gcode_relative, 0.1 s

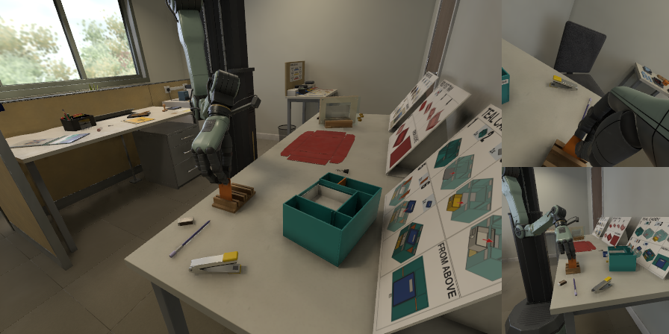R 409 376 876, -2 14 -99, 100 4 -1, 0, tips 19 46 148, 30 63 149, 8 63 149, -13 49 75. Base. Camera 820 756 1154, -75 -52 -41, -55 84 -7

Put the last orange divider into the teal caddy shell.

G91 G1 X-0.3 Y0.4 Z3.9 A0.0 B0.0 C0.0 S0.4
